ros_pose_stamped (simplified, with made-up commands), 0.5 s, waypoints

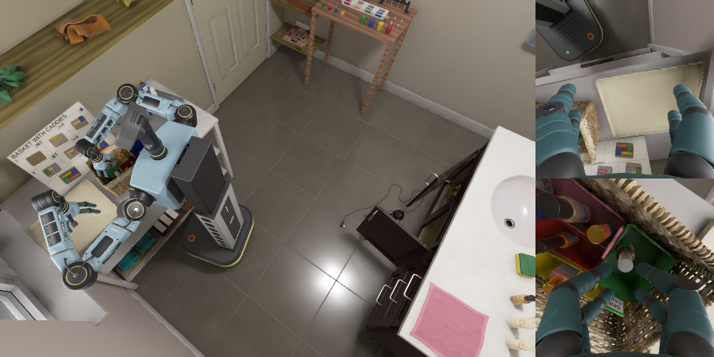R 449 36 897, 0 0 -100, -15 99 0, 28, tips 19 -22 131, 19 22 131, -19 21 131, -19 -22 131. L 346 315 1022, 4 -3 -100, 50 87 0, 112, tips 19 66 131, 19 -66 131, -19 -66 131, -19 66 131. Base. Camera -588 424 2210, 17 -41 -90, -94 -33 -3
right_pose: {position: {x: 0.4486, y: 0.0365, z: 0.8973}, orientation: {x: 0.077, y: -0.997, z: 0.001, w: 0.000}}
right_gripper: {position: 0.0276}
right_thumb: {thumb_x: 0.0186, thumb_y: -0.0223, thumb_z: 0.1309}
right_index: {index_x: 0.0186, index_y: 0.0215, index_z: 0.1311}
right_middle: {middle_x: -0.0186, middle_y: 0.0213, middle_z: 0.1309}
right_ring: {ring_x: -0.0186, ring_y: -0.0218, ring_z: 0.1311}
left_pose: {position: {x: 0.3464, y: 0.3155, z: 1.0217}, orientation: {x: 0.257, y: 0.966, z: -0.009, w: 0.024}}
left_gripper: {position: 0.1117}
left_thumb: {thumb_x: 0.0187, thumb_y: 0.0661, thumb_z: 0.1311}
left_index: {index_x: 0.0186, index_y: -0.0662, index_z: 0.1312}
left_middle: {middle_x: -0.0186, middle_y: -0.0658, middle_z: 0.1311}
left_ring: {ring_x: -0.0186, ring_y: 0.0663, ring_z: 0.1312}
base: {forward: 0.0000, left: 0.0000, turn_left: 0.000}

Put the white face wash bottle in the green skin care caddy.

right_pose: {position: {x: 0.4656, y: -0.0423, z: 0.9673}, orientation: {x: 0.084, y: -0.996, z: -0.001, w: -0.001}}
right_gripper: {position: 0.0363}
right_thumb: {thumb_x: 0.0186, thumb_y: -0.0263, thumb_z: 0.1309}
right_index: {index_x: 0.0186, index_y: 0.0265, index_z: 0.1310}
right_middle: {middle_x: -0.0186, middle_y: 0.0263, middle_z: 0.1309}
right_ring: {ring_x: -0.0186, ring_y: -0.0267, ring_z: 0.1310}
left_pose: {position: {x: 0.3461, y: 0.3152, z: 1.0220}, orientation: {x: 0.263, y: 0.964, z: -0.010, w: 0.026}}
left_index: {index_x: 0.0186, index_y: -0.0658, index_z: 0.1312}
left_middle: {middle_x: -0.0186, middle_y: -0.0658, middle_z: 0.1312}
left_ring: {ring_x: -0.0186, ring_y: 0.0662, ring_z: 0.1313}
base: {forward: -0.0005, left: -0.0007, turn_left: 0.000}
